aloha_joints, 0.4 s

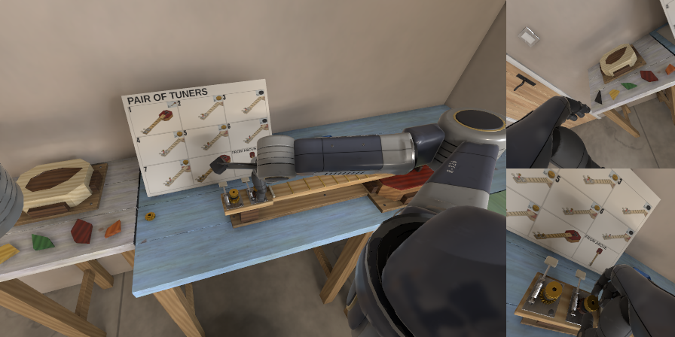R joints 66 93 -95 121 52 -80 89, 449 -277 901, 1 2 -100, 88 -48 0, 16, tips 17 25 106, 17 68 108, 6 44 74, -10 40 66, -21 39 59. L joints -17 110 71 105 -77 -101 -86, 424 388 1068, 0 0 -100, -100 0 0, 96, tips 15 12 123, 21 -106 124, 4 -106 125, -13 -107 122, -28 -104 102. Torso joints 504. Base. Camera 103 -45 1370, 62 -39 -68, -53 -85 0
[-0.292, 1.928, 1.246, 1.826, -1.347, -1.771, -1.501, 1.00, 0.015, 0.012, 0.123, 0.021, -0.106, 0.124, 0.004, -0.106, 0.125, -0.013, -0.107, 0.122, -0.028, -0.104, 0.102, 1.159, 1.616, -1.667, 2.112, 0.911, -1.403, 1.552, 0.16, 0.017, 0.025, 0.106, 0.017, 0.068, 0.108, 0.006, 0.044, 0.074, -0.010, 0.040, 0.066, -0.021, 0.039, 0.059, 0.504, 0.000, 0.000, 0.000]

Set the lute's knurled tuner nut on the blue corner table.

[-0.292, 1.930, 1.244, 1.828, -1.349, -1.773, -1.503, 1.00, 0.015, 0.012, 0.123, 0.021, -0.106, 0.124, 0.004, -0.106, 0.125, -0.013, -0.107, 0.122, -0.028, -0.104, 0.102, 0.830, 1.685, -1.711, 1.913, 1.149, -1.827, 2.284, 0.11, 0.018, 0.029, 0.106, 0.018, 0.067, 0.107, 0.006, 0.044, 0.074, -0.010, 0.040, 0.066, -0.021, 0.039, 0.059, 0.504, 0.000, 0.000, 0.000]
